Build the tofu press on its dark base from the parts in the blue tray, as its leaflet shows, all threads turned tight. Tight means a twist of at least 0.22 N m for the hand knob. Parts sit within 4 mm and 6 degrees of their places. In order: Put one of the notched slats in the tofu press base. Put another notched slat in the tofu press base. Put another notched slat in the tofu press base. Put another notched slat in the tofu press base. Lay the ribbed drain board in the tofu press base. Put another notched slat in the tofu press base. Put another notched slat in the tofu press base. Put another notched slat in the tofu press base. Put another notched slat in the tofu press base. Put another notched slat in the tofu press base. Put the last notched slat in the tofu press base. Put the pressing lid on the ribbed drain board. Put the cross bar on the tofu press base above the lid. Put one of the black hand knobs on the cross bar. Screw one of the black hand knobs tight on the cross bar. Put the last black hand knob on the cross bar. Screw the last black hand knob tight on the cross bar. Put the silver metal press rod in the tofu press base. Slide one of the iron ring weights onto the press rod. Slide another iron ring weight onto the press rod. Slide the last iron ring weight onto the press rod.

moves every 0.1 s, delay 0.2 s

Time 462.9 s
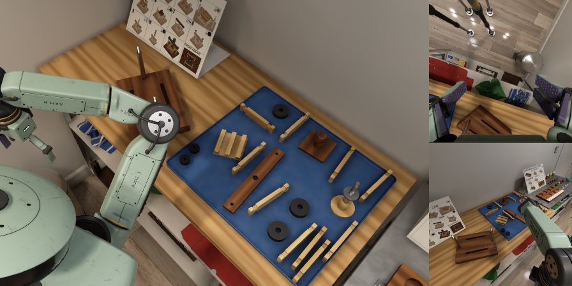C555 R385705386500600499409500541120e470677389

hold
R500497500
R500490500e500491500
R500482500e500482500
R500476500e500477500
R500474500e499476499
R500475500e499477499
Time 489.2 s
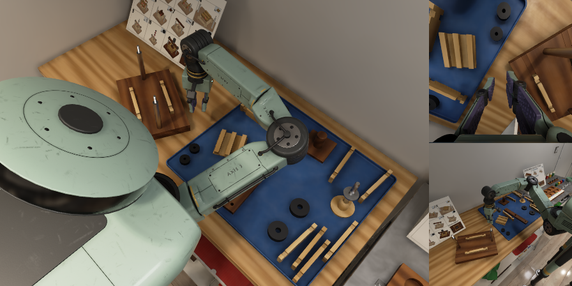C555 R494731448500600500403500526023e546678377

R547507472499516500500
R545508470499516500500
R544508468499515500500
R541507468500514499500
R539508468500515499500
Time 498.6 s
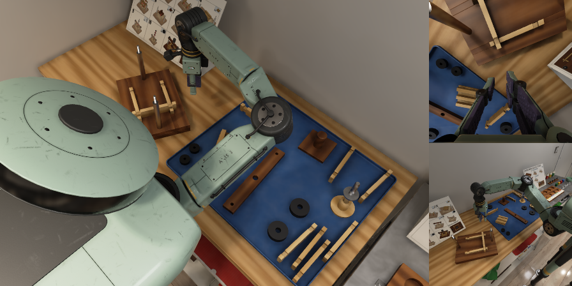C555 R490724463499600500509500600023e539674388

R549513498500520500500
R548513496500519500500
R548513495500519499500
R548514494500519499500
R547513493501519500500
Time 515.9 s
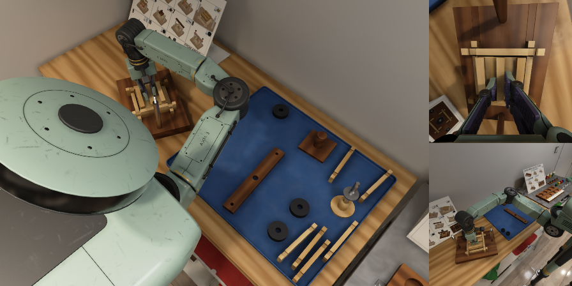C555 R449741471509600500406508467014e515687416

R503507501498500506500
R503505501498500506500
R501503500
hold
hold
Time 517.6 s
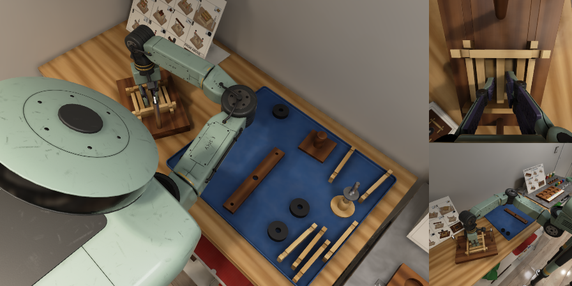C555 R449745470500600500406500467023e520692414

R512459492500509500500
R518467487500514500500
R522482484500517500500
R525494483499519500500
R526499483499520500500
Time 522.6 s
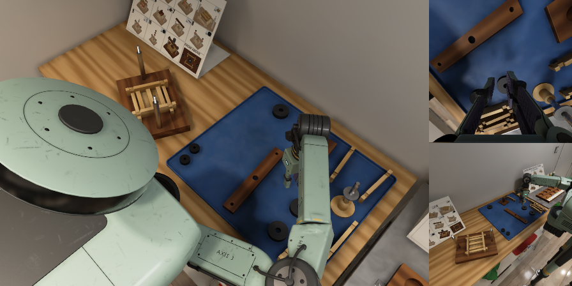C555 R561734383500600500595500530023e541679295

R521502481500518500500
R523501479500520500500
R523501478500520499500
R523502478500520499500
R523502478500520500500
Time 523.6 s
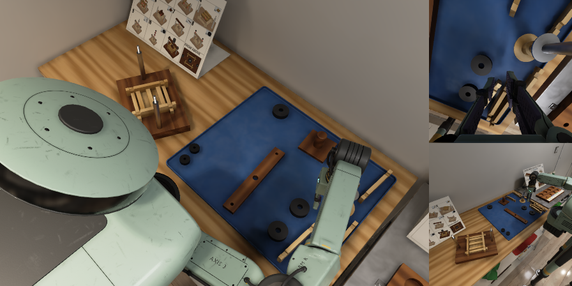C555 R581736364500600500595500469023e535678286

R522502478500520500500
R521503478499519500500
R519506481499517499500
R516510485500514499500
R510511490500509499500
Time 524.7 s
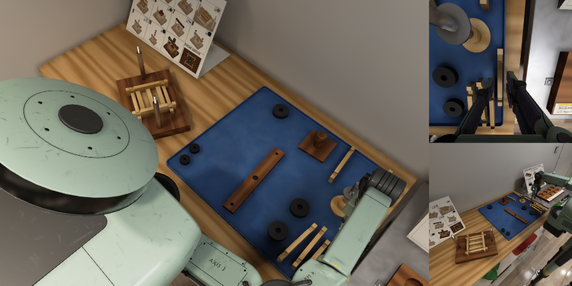C555 R596741349500600500571500429023e533680284

R499519500
R500521500
R500518501
R500514500
R500507500
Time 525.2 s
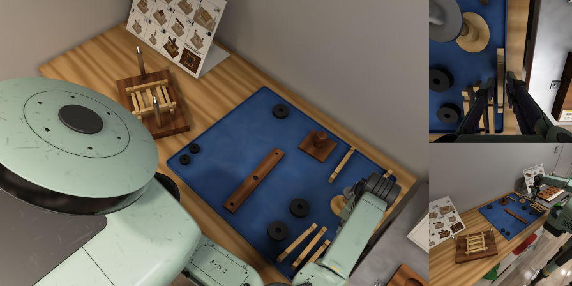C555 R596748349500600500571500429023e534683283

hold
hold
hold
R500500500500500500477
hold
hold
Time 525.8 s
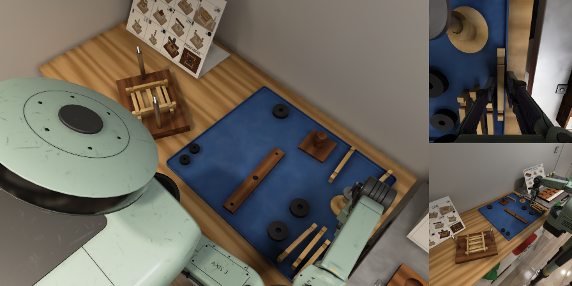C555 R596751349500600500571500429023e534684283

hold
hold
hold
hold
hold
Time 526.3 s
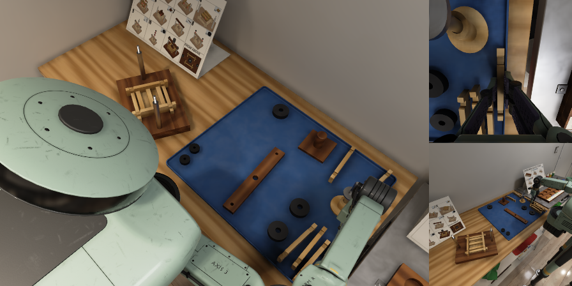C555 R596751349500600500571500429011e534684283

R500490500
R500474500
R499458501
R497448502
R493447506500499500500
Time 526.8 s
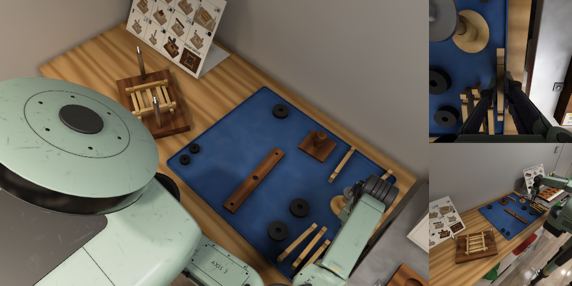C555 R596747349500600500571500429011e533682283

R487452511500497500500e497486505
R478466517500495500500e501498502
R467481526500492500500e502500502
R459493533499491501500
R455499537500490501500
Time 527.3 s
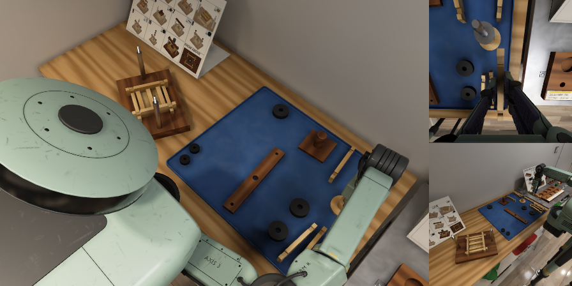C555 R590722353501600500573500432011e531674285

R455502537500490501500
R455503537500490501500e512505511
R455503538500490501500e518511515
R456504538501490501500e517507518
R455504539501490501500e515498523
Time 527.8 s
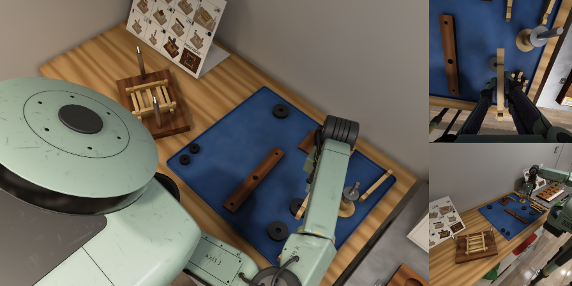C555 R568721371501600499584499446011e533672289

R457502538500490500500
R456502539500490500500e517495533
R458503538501490501500e523509537
R458503539501490501500e522508541
R458503540501490501500
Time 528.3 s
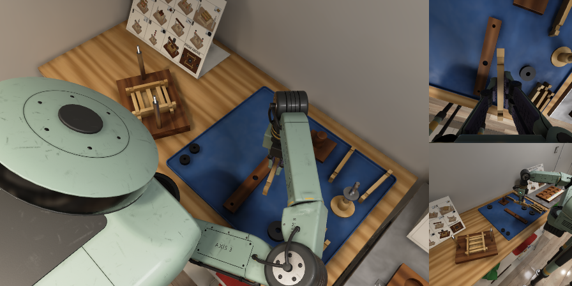C555 R545722391501600499592498462011e542671302

R458503540500490500500e513494549
R458502540500490501500e516506555
R459502540501490501500e512507557
R459503540501490501500e505501556
R459502540501490500500e499496557
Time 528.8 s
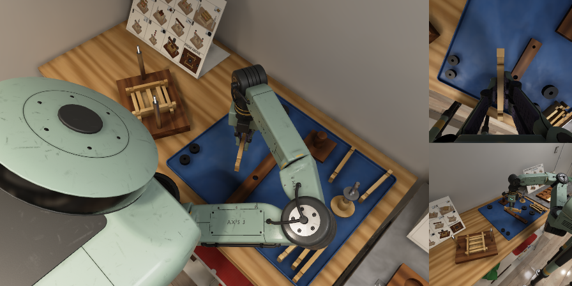C555 R523724412501600499598499479011e551673327

R460502541501490500500e499508562
R460502541501490500500e495511562
R460503542500490500500e489506560
R460503542500490500500
R461502542501490500500
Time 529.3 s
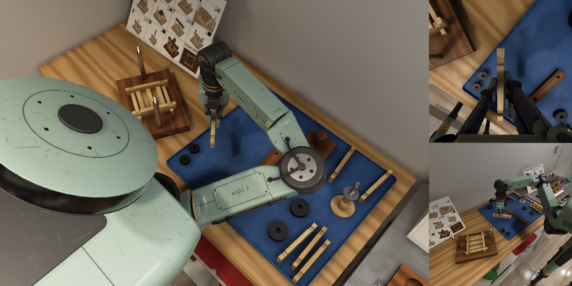C555 R501725433500600500600500497011e551675358

R461502543501490500500
R462502543501491500500
R462502543501491501500
R462502544502490501500
R465504542502490500500
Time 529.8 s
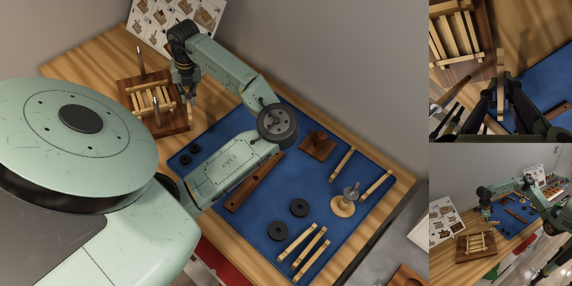C555 R481727455501600499599499515011e539675387

R466506539501491500500
R474512531501493500500
R485519519501496500500
R494519509501498500500
R499510503
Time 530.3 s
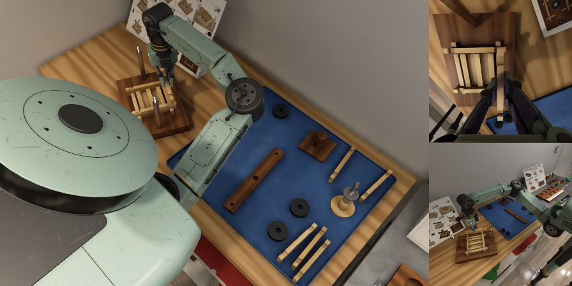C555 R463729474500600499595500530011e522678408

hold
hold
hold
R501502500
R502505500
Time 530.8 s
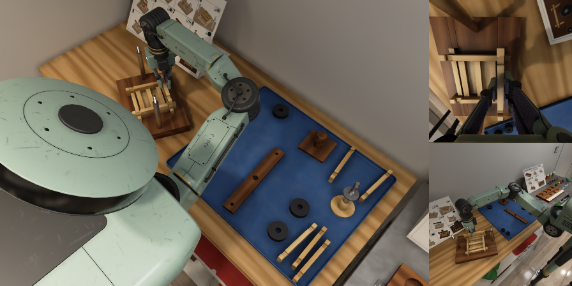C555 R461735477501600500595500532011e521680410

R501507500
R500506500
R500506500
R500506500
R500507500
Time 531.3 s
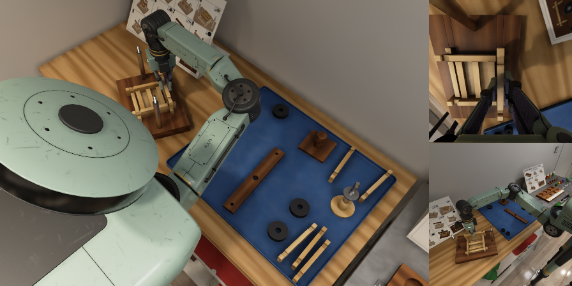C555 R461737477501600500595500532011e521681410

R500506500
R500504500
R500502500
hold
hold
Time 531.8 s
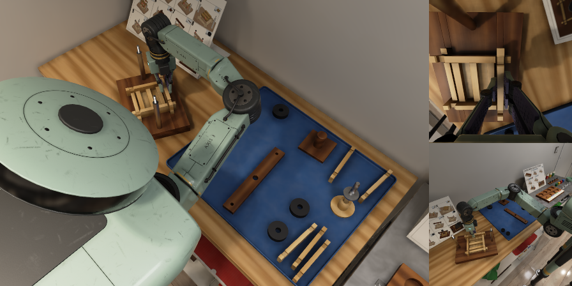C555 R461740477501600500595499532011e522683410

hold
R500500500500500501512
hold
hold
hold
hold
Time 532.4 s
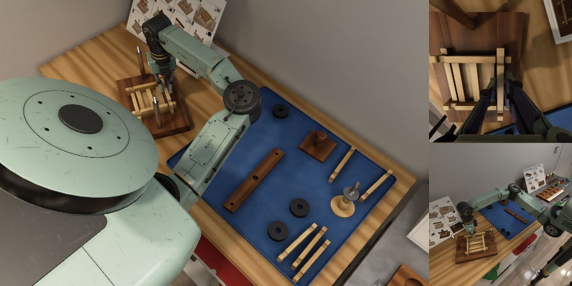C555 R461740477500600500595500532017e522683410

hold
R500492500
R501476499
R507468497500501499500
R517470493500504499500
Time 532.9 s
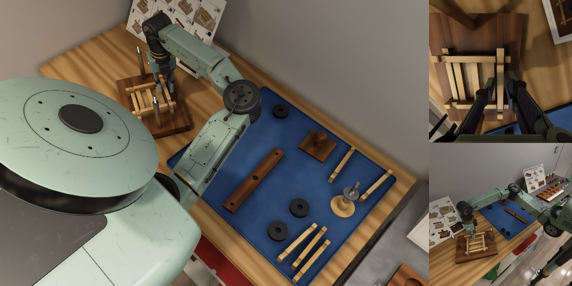C555 R461738478500600500595500532023e522683410

R530481487500506500500
R543491482500508500500
R551498478500510500500
R552500477500510500500
R552501477499510500500e530503463
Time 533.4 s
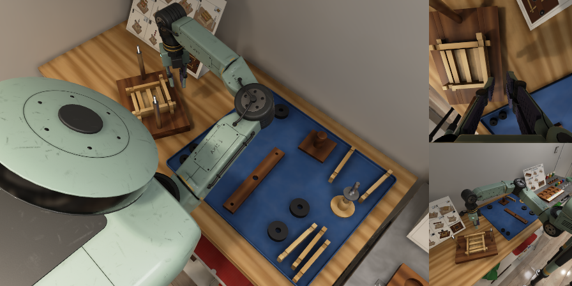C555 R473727472500600500597500525023e528676401

R552501477499510500500e527505464
R553501477499510500500
R552501477499510500500
R552501477499510500500
R553500478500511500500
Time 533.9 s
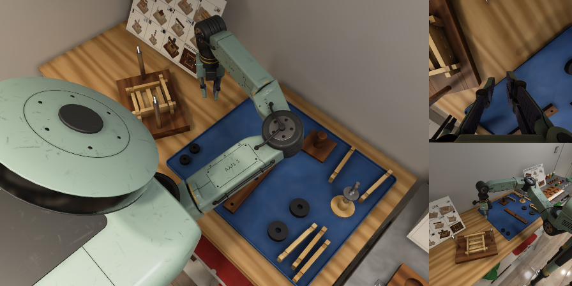C555 R503727459500600500600500505023e544677381

R552500478500510500500
R552501477500510499500
R553501477499510499500
R552501478499510500500
R554501477500510500500
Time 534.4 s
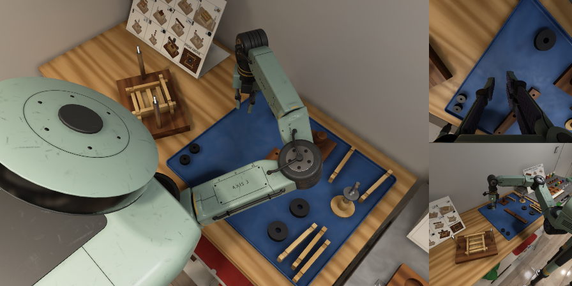C555 R530728447500600501599500486023e552679361

R552501477500510499500
R552500477500511499500
R553500477500511500500
R553501477499510500500
R552501478499510499500
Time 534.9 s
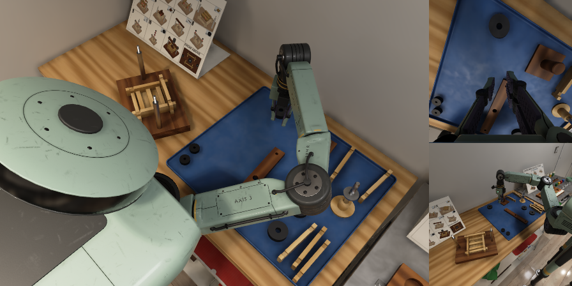C555 R558728436500600501595500468023e555680347

R552501478500510499500
R552500477500510499500
R553501477500510499500
R553502478500510499500
R549508479500510500500
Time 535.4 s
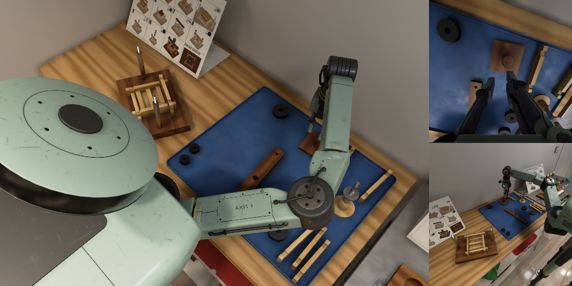C555 R585728423500600500587500451023e555682340

R542518481500508499500
R533526486500506499500
R521528492500504499500
R511522497500502499500
R504511499
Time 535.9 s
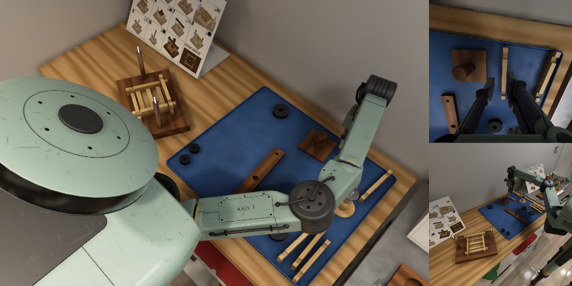C555 R606735414499600500580501439023e557687339

hold
hold
hold
hold
R499507500
R499514500
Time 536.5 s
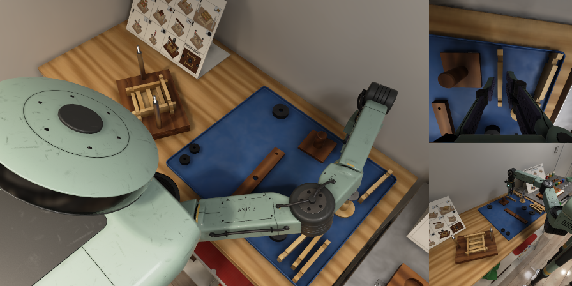C555 R609741413500600500578500438023e557689339

R499520499
R500521500
R500519500
R500514500
hold
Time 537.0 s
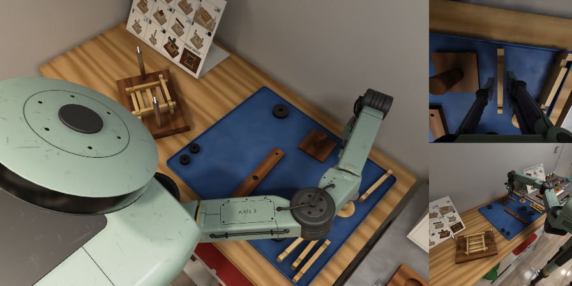C555 R609748413500600500578500438023e558693338

R500502500
hold
hold
R500500500500501500477
hold
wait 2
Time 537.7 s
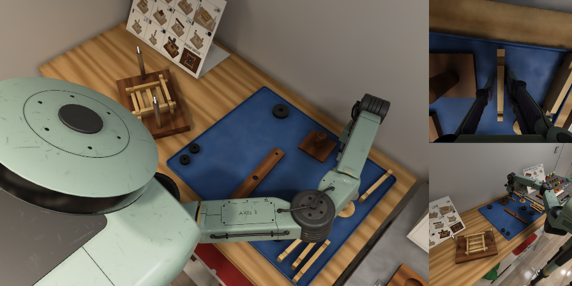C555 R609752413500600500578500438023e558694338

hold
hold
hold
hold
R499491500
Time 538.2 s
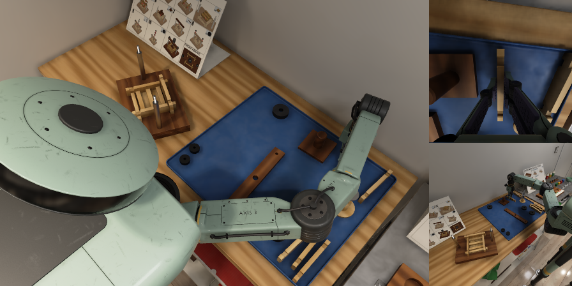C555 R609752413500600500578500437011e558694338

R499475501
R495460506500499500500
R489453514499497500500
R482454524499496500500
R475462531500495500500
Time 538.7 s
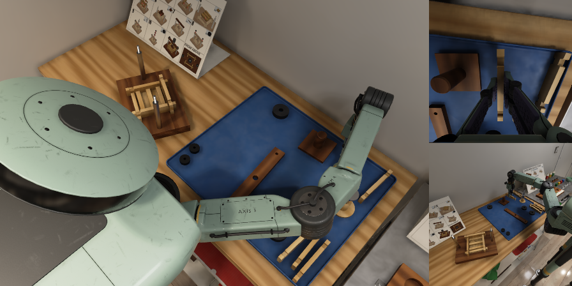C555 R609745413500600500578500437011e558690339

R468474537500493500500
R464487540500492500500
R461496541500492501500
R459499542500492501500
R458499540500492500500e496503526
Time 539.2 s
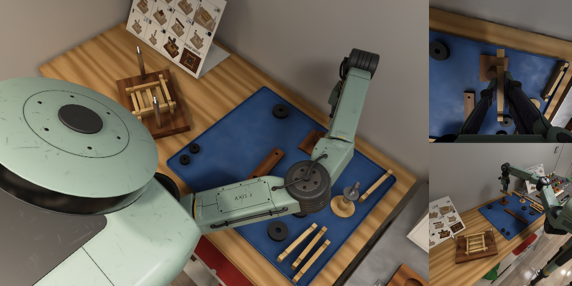C555 R596726428501600500584499445011e555681350

R457499537500492500500e495502525
R455499536500492500500
R454499534500492500500
R452500532501491500500
R452500530501491501500
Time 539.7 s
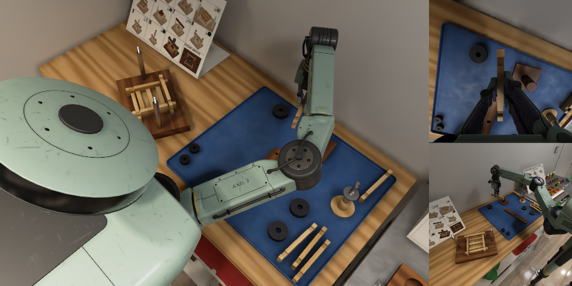C555 R572725451500600499591499459011e552681364

R450499529500491501500
R449499526500491500500
R447499523500491500500
R446499521501491500500
R447499518500491501500
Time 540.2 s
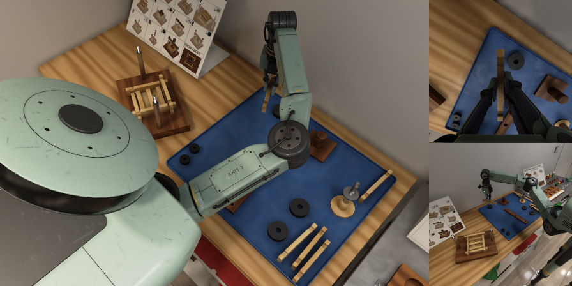C555 R546725466500600499597499474011e547680377

R445500516500491501500
R445500513500491500500
R444499511501491500500
R443499508500491501500
R442499506500491501500
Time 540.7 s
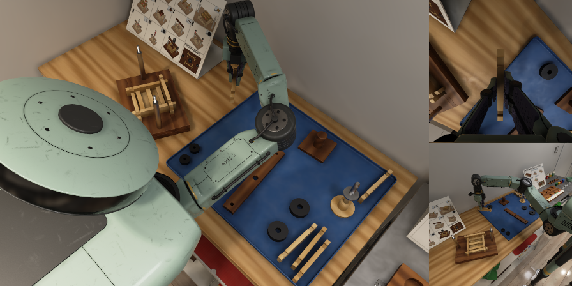C555 R518725475501600500600499490011e540679389

R443499503500491500500
R442499501500491500500
R442499499500492501500
R442499497500492501500
R443500494500492500500
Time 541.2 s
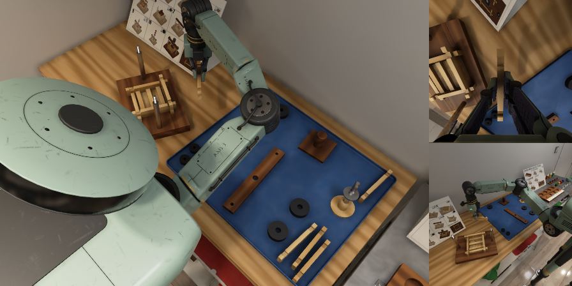C555 R488724478501600500600499507011e531677400

R444500492500492500500
R443501490500492501500
R444503489500492501500
R445508487500492501500
R449513487500493500500
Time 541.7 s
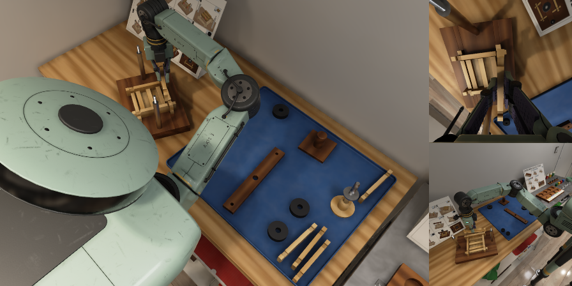C555 R458724475501600500598499521011e519676409

R462519489500495500500
R477524493500497501500
R490521497
R497511499500499501500
hold
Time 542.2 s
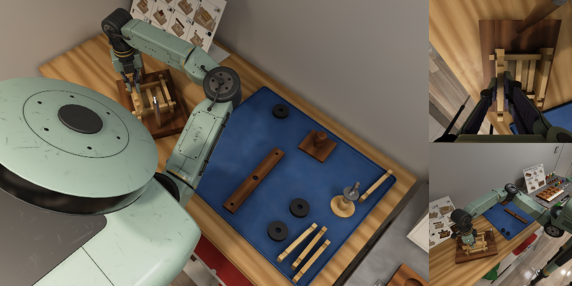C555 R436732469501600500595499531011e509678416

hold
R501502500e501504501
R501504501e500505502
R500506501
R500506500
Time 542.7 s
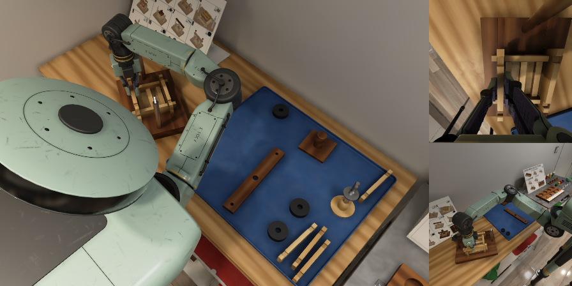C555 R435735469500600500595500532011e509680417

R500507500
R501507500500500499500
R500506500
R500505500
R500504500
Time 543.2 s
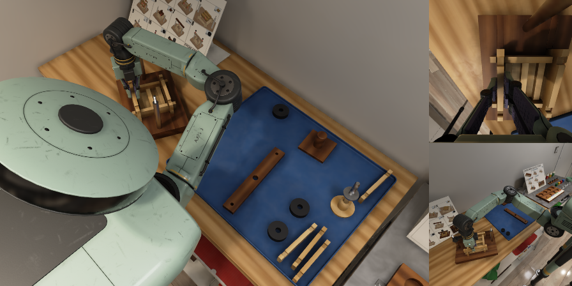C555 R435739469500600500595500532011e509682417

hold
hold
hold
R500500500500500500512
hold
hold
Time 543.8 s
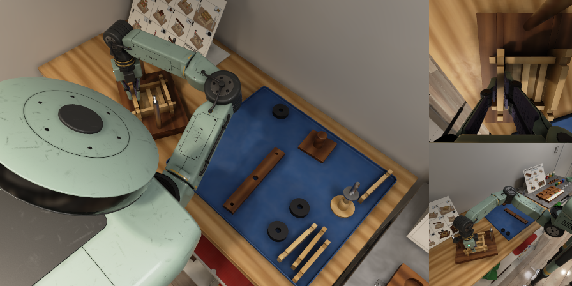C555 R435740469501600500595499532011e509682418

hold
hold
hold
R500492500
R501477500
R507467498500501500500
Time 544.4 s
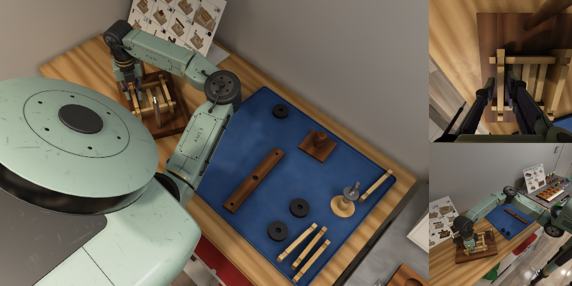C555 R435740469501600500595499532023e509682418

R517469494500503500500
R531479490500505500500
R545489487500507500500
R553496485500508500500
R554498484499509500500
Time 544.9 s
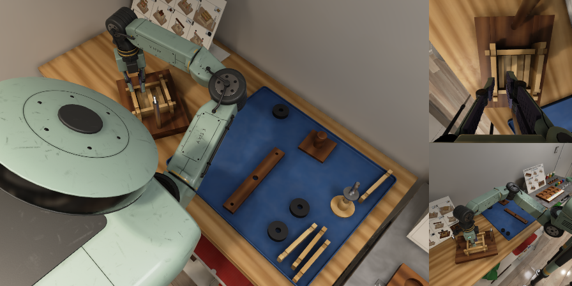C555 R442727467501600500596499529023e514676413

R553499484499509500500
R553500483499509500500
R554500483499509500500e532505464
R555501482499509499500
R553502482500509499500
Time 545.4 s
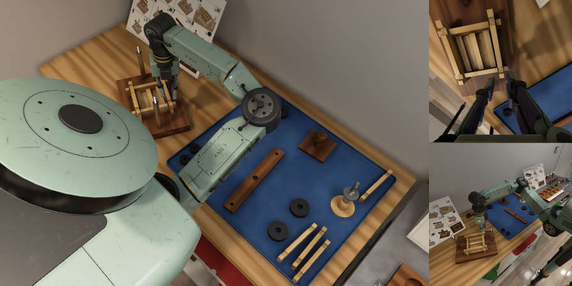C555 R469726458500600500599500513023e534675395

R552502482500509500500
R554501482499509500500
R553501482499509500500
R554501482500510499500
R554501481500509499500
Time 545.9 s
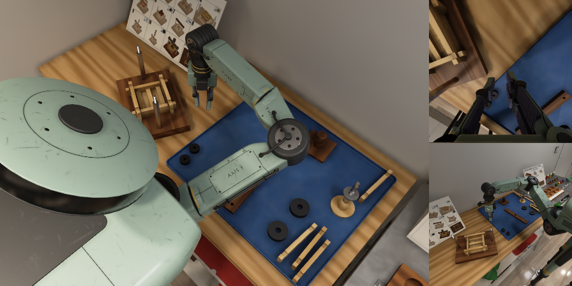C555 R498727449500600500600500497023e547678374

R553501481499509499500
R553501481499509500500
R552501480500509500500e508509466
R553501480500509499500
R552502480500509499500
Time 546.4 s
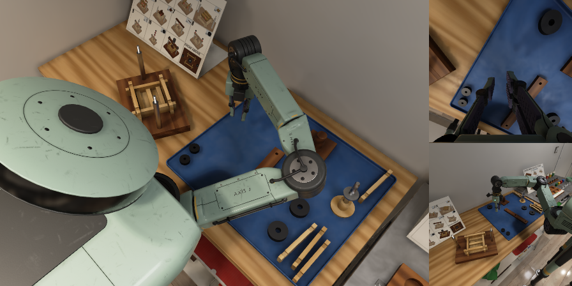C555 R526727439500600500598500480023e554680354

R552502479499509499500
R553501478500510500500
R552501479500509500500
R552501479500509499500
R552501479500509499500
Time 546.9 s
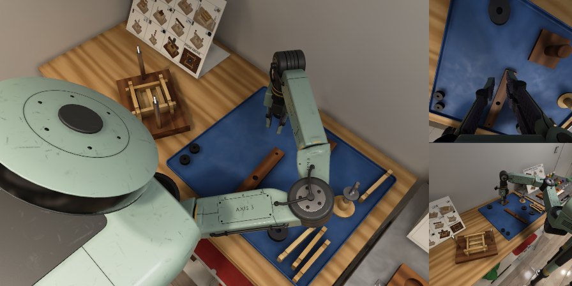C555 R553728428500600500593500464023e556684339

R551501478500509499500
R551501478499509499500
R552502478499509499500
R552505477500509499500
R551508477500510500500
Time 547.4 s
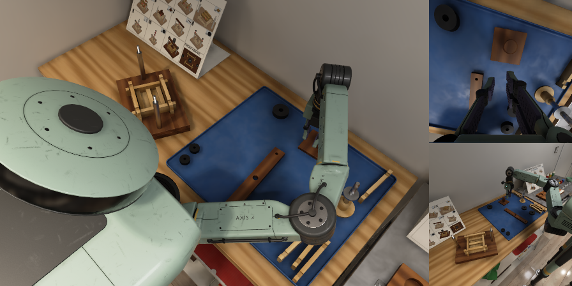C555 R580728417500600500586500449023e556685332

R551510477500510499500
R550511478500509499500
R551511477500509499500
R549511478500508499500
R547512478500508499500
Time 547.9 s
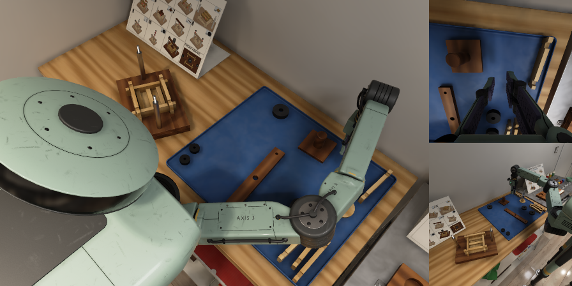C555 R607733405499600500576500435023e557688332

R541513481500508499500
R531514486500506499500
R519512492499503498500
R509506497
R502501501500500499500
